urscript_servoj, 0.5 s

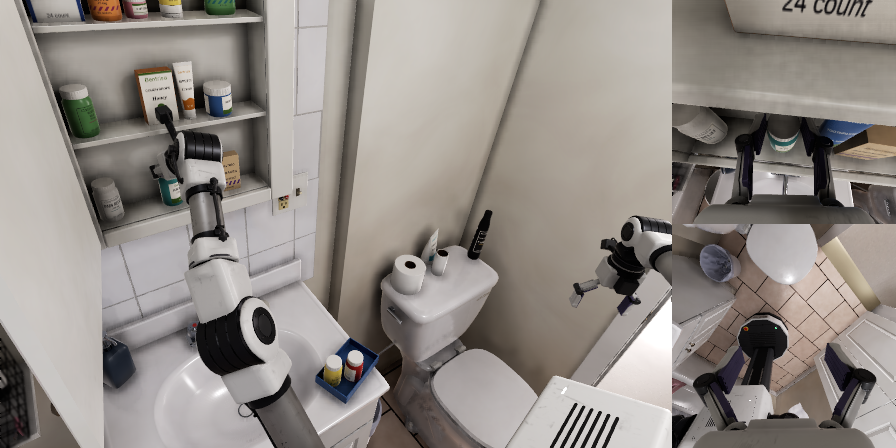R joints 156 0 71 0 -85 0, 563 -247 1194, 0 0 -100, 0 -100 0, 96. L joints 166 34 40 -57 -64 21, 517 744 1416, 55 63 -55, 76 -65 0, 45. Torso joints 565. Camera -179 289 1867, 80 10 -60, 17 -98 7
servoj([2.7298, -0.0002, 1.2460, 0.0005, -1.4840, 0.0000]) # right
rq_move(0) # right
servoj([2.9048, 0.5972, 0.7052, -0.9970, -1.1092, 0.3585]) # left
rq_move(136) # left
set_torso([0.565])

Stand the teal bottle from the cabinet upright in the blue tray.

servoj([2.9057, 0.5961, 0.7065, -0.9983, -1.1091, 0.3577]) # left
rq_move(243) # left
